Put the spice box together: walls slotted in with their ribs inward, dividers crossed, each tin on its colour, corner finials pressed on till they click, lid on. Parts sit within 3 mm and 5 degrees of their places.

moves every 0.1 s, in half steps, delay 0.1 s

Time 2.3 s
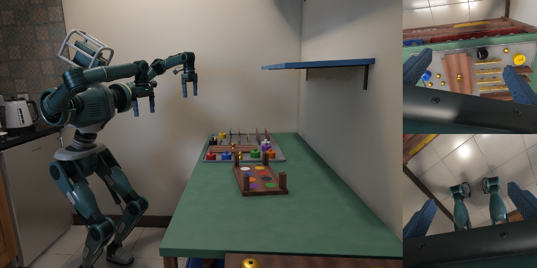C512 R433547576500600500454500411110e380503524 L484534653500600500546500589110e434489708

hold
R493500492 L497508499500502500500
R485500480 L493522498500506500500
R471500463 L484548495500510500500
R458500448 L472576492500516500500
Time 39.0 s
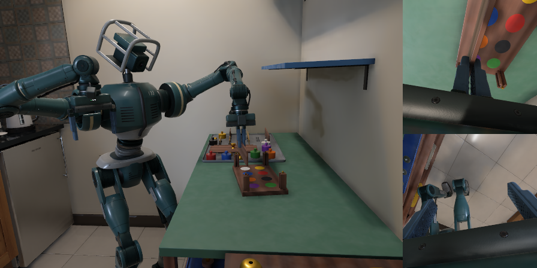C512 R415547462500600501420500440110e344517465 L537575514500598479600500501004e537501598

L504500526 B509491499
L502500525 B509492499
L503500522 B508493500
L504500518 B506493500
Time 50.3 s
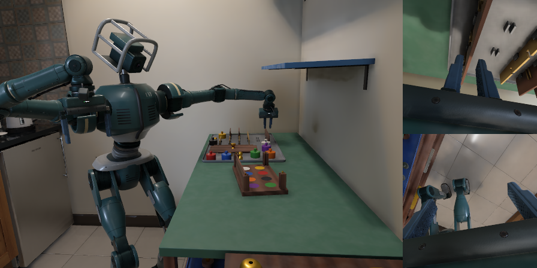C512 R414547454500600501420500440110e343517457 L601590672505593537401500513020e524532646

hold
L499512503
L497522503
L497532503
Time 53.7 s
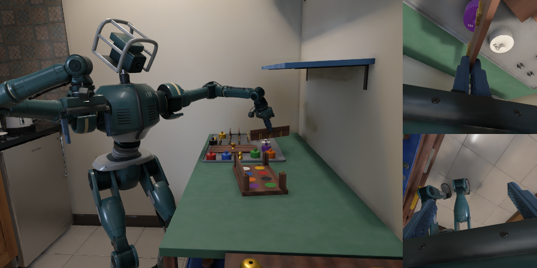C512 R414547454500600501420500440110e343517457 L590582609536593509477500597004e515528655

L478494391500556500500
L478494391500558500500
L479492393500558500500
L479492393499558503500
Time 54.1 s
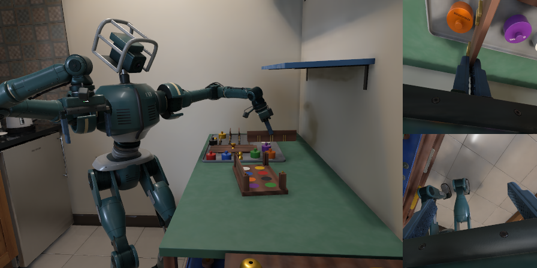C512 R414547454500600501420500440110e343517457 L585580585537593493521499598004e521530649

L476492392499558503500
L476492392500556500500
L475492393500556500500
L475494393498558501500
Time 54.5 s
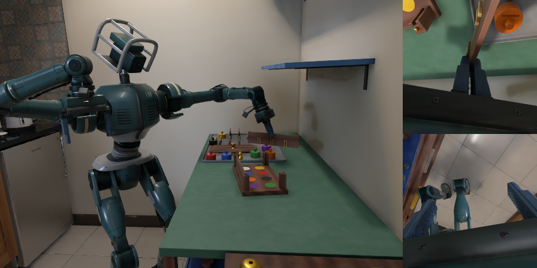C512 R414547454500600501420500440110e343517457 L580579561529593478561499579004e529533639

L475494395498558501500
L476494397500558500500
L473496395499558498500e534510428
L473500395499558498500e530506423
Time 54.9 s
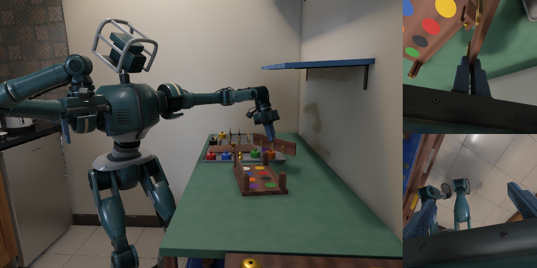C512 R414547454500600501420500440110e343517457 L575578538516593467590500544004e537536624

L474500399500556500500e525508421
L475502407500552500500
L480504429500540500500
L487504454498526501500
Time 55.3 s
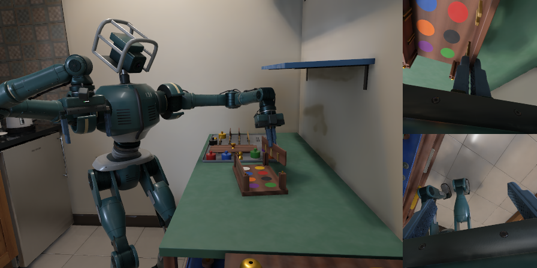C512 R414547454500600501420500440110e343517457 L569578518503593464600500507004e542538607

L493502479498512501500
hold
hold
hold
hold
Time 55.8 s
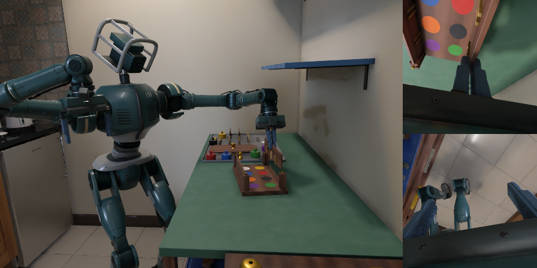C512 R414547454500600501420500440110e343517457 L569578515501593463600500502004e542539605

L504508501
L506516500498502501500
L504520501
L503520501
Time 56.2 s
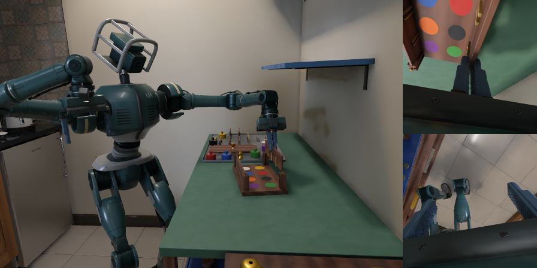C512 R414547454500600501420500440110e343517457 L570581515500592462600500501004e542540605

L500522500
L500524500
L501532502
L501546502
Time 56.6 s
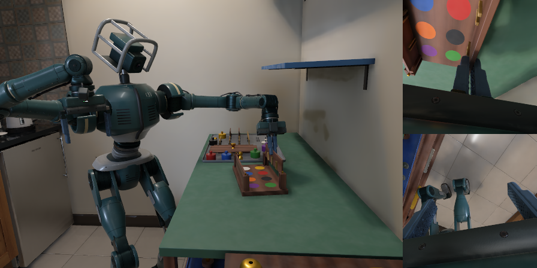C512 R414547454500600501420500440110e343517457 L570587515500592462600500501004e542542606

L500544500
L501538502
L501528502
L500518500
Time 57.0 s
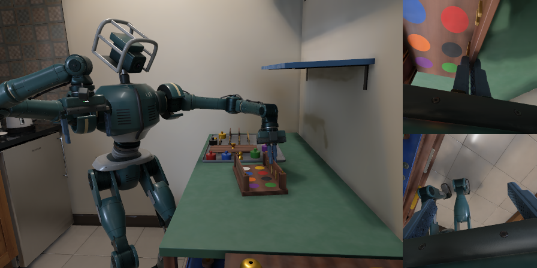C512 R414547454500600501420500440110e343517457 L570595515500592462600500501004e541544606

L500508500
hold
hold
L500500500
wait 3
L500500500500500500510
hold
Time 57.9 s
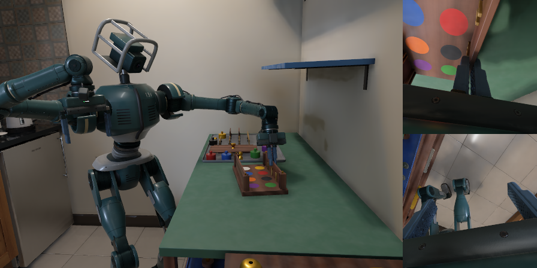C512 R414547454500600501420500440110e343517457 L570596515500593462600500501004e541544606

hold
hold
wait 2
L500488500
L501472502
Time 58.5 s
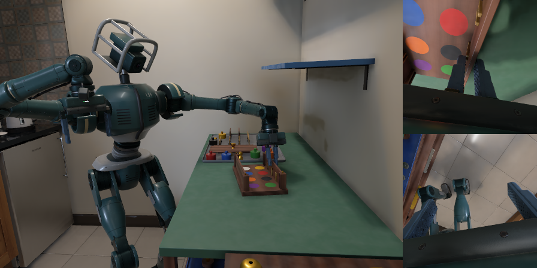C512 R414547454500600501420500440110e343517457 L569596515500593462600500501014e541544606

L499456511
L498450526502500499500
L498468559504500499500
L497488589506502500503
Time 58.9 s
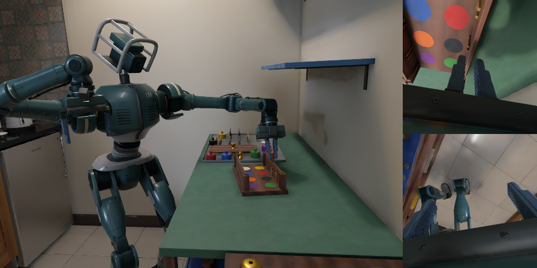C512 R414547454500600501420500440110e343517457 L569587520501593463600500501014e541541612

L497498610506504500500
L496500619506504500500
L494502621509502501500
L492504622509502501500
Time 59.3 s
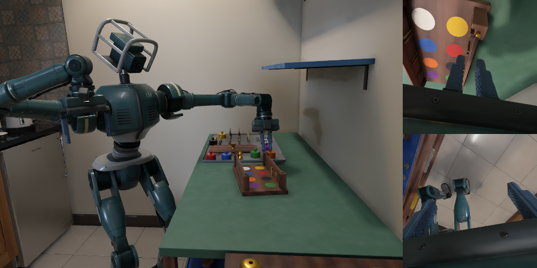C512 R414547454500600501420500440110e343517457 L568586545500595468600499499017e534536632

L493504624509504501500
L495504623509504501500
L494504621508502499500e442474569
L495504623508502499503
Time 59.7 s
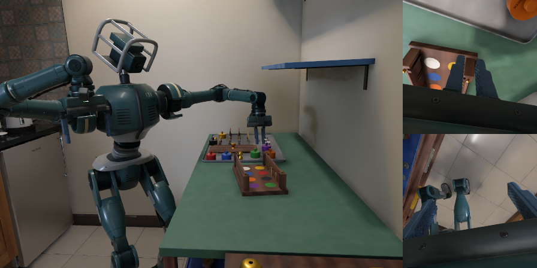C512 R414547454500600501420500440110e343517457 L567587572499597474600500497017e521529649

L494504621506502500500
L495506623509502501500
L495504623508504499500
L495504623508504499500
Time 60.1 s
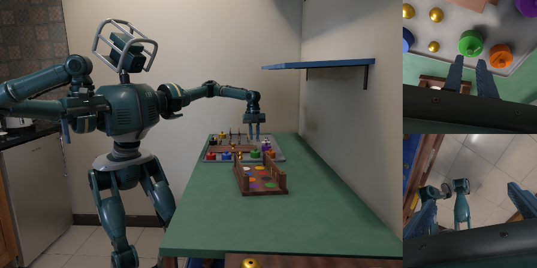C512 R414547454500600501420500440110e343517457 L565588599499598479600500495020e507524660

L495504623508502499500
L495504623508502499500e453490523
L495504623510502499500e456496520
L493504624510502499500e463496516
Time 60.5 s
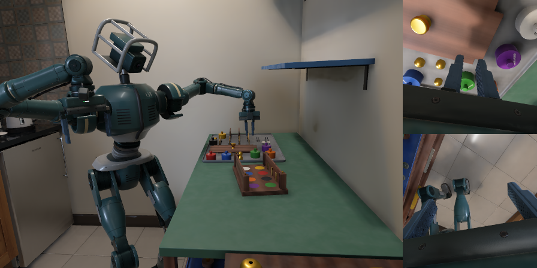C512 R414547454500600501420500440110e343517457 L564589626499599485600500493020e496521665

L494504621508504499500e466494513
L494504621508504499500e474500510
L494504621508502499500
L495504623508502499500
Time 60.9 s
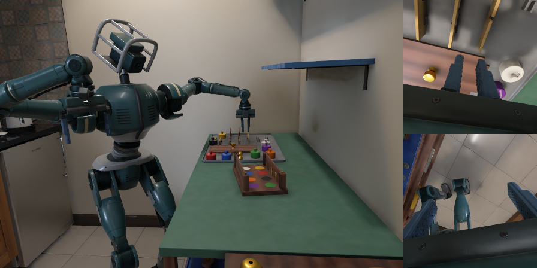C512 R414547454500600501420500440110e343517457 L562590654499600491600500490020e489521668

L495504623508502499500
L494504621508502499500
L494502615510504499500
L495502602508504499500
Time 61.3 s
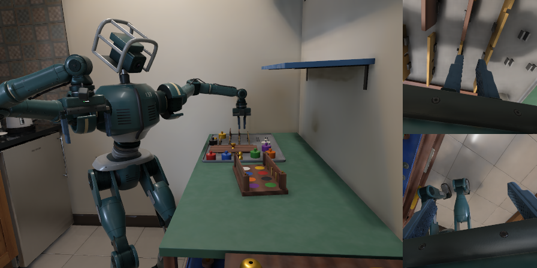C512 R414547454500600501420500440110e343517457 L561591681500600496599500489020e489523668

L496502575506502500500
L500502546
L502500520
L501500504502500499500
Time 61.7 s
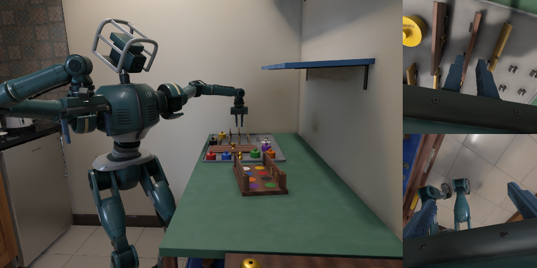C512 R414547454500600501420500440110e343517457 L560591695500600499599500487020e492525667

hold
hold
L498510501
L498520501
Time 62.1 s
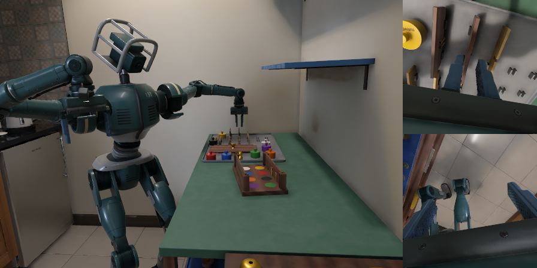C512 R414547454500600501420500440110e343517457 L560591695500600500599500487020e491525667

L498532501
L498538501
L500532500
L500524500
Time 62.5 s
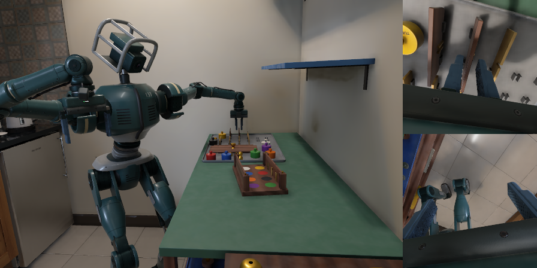C512 R414547454500600501420500440110e343517457 L560599696500600500599500487020e492529668

L499512498
hold
L500500500
L500500500500500500479
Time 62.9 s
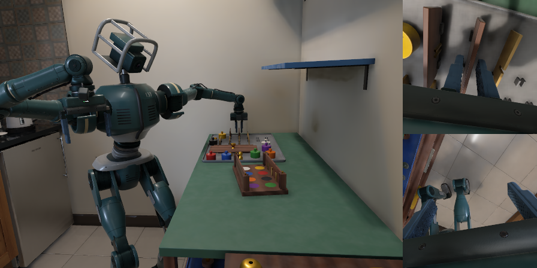C512 R414547454500600501420500440110e343517457 L560601695500600500599500487020e492529668

hold
hold
hold
hold
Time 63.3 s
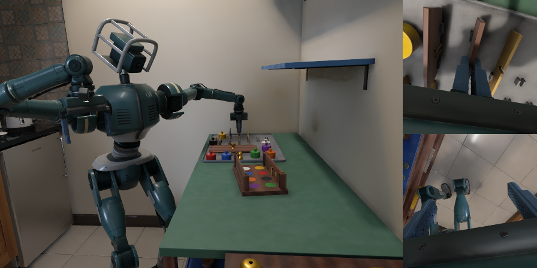C512 R414547454500600501420500440110e343517457 L560601695500600500599500487004e492529668

hold
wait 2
L500484500
L499464498
L499450490500498500500
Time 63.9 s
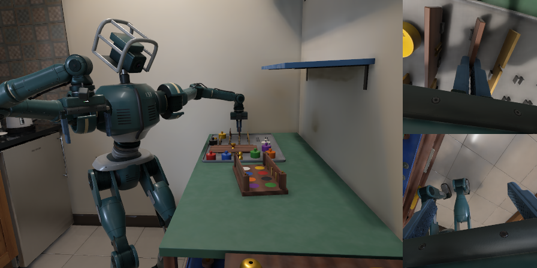C512 R414547454500600501420500440110e343517457 L560597695500600500599500487004e491527668

L500444473500494500500
L498458440500486500500
L497480404500478500500
L497490385500472500500
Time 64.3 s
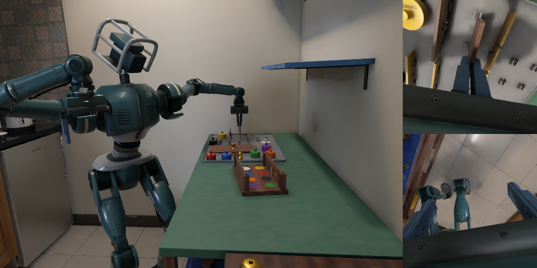C512 R414547454500600501420500440110e343517457 L559588682500600501600500498004e487521668

L497490377497470499500
L496490375497472499500
L496490373498472501500
L498490373498470501500
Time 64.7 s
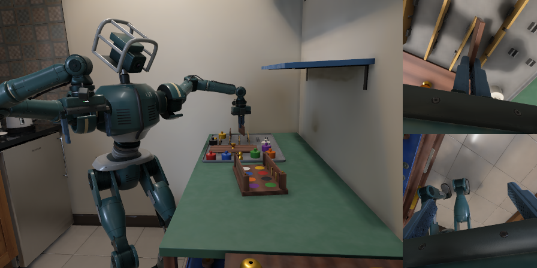C512 R414547454500600500420500440110e343517457 L558586655500600501598499520004e486516667

L498490373498470501500
L496490373498470501500
L496490373498470501500
L498490373498470501500
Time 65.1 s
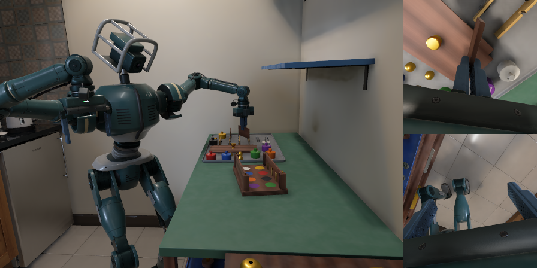C512 R414547454500600500420500440110e343517457 L558583627500600501591500541004e494513664

L498490373500472500500
L496490373500472500500
L496490375497470499500
L496490375497470499500
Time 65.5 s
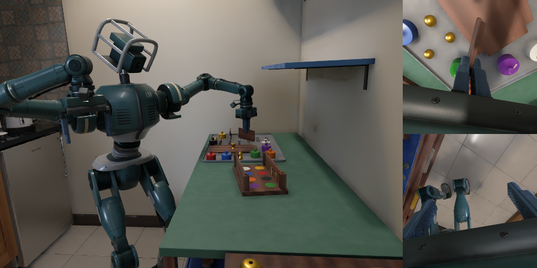C512 R414547454500600500420500440110e343517457 L557581599500600501580499560004e510517656

L496490375498470501500
L494490376500470500500
L496490373500470500500
L496492373498470501500
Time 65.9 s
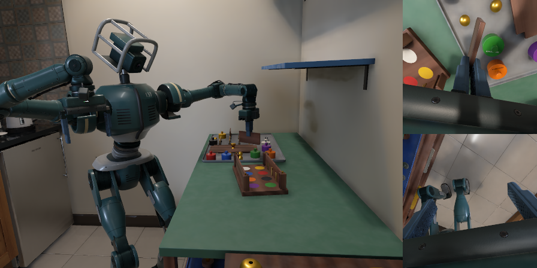C512 R414547454500600500420500440110e343517457 L556579571500600501565499576004e528531640

L494494376498470501500
L494496374500470500500e549560377
L494500374500472500500e537540373
L494500374499472498500e526520376
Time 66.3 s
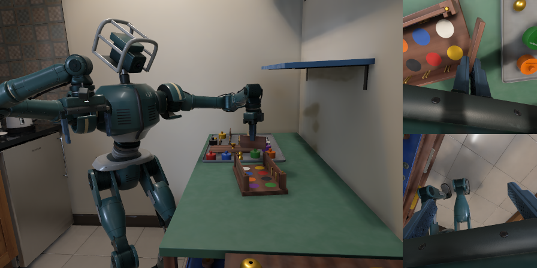C512 R414547454500600500420500440110e343517457 L555578544499600500546500589004e540545613

L494502374499472498500e516498379
L495500372499472498500e508480384
L496500373499470498500e497480384
L496502375497470499500e486488383
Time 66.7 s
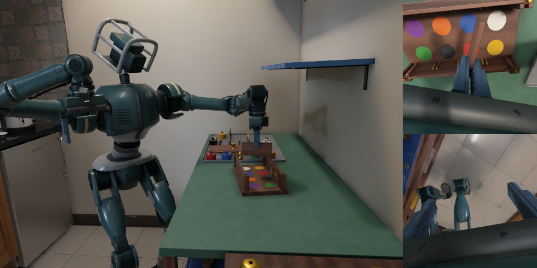C512 R414547454500600500420500440110e343517457 L554577516500600501524499597004e542543586

L496504375498472501500e474486378
L496502382498474501500
L495502392499476498500
L498506421499482498500
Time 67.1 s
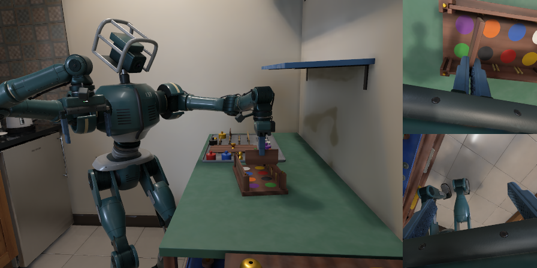C512 R414547454500600500420500440110e343517457 L554578490499600501504499600004e534539559

L500506452497488499500
L502506479
hold
hold
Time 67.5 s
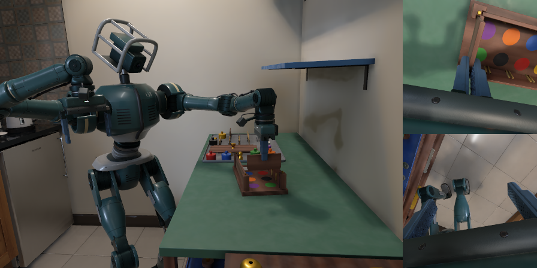C512 R414547454500600501420500440110e343517457 L553579483500600500498500600004e530538553

hold
hold
L500510500
L500520500
L500524500498500501500
